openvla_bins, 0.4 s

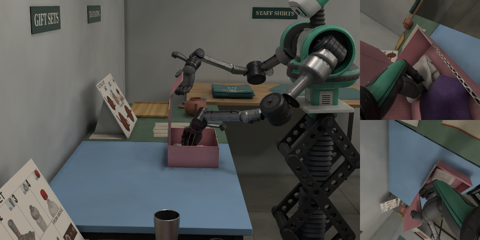R -16 -164 2132, -31 24 -92, -22 93 31, 46, tips 18 15 125, 19 75 125, 4 77 125, -12 78 122, -27 80 109. L 52 129 2095, -25 90 35, -2 36 -93, 5, tips 14 -30 125, 20 -49 125, 4 -51 125, -13 -47 121, -28 -49 110. Base. Camera 644, 2 -97 -23

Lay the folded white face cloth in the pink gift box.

134 136 128 152 117 195 121 127 129 127 130 129 128 128 128 128 128 128 128 128 128 128 128 128 128 128 128 128 0 128 128 128 128 128 128 128 128 128 128 128 128 128 128 128 128 128 128
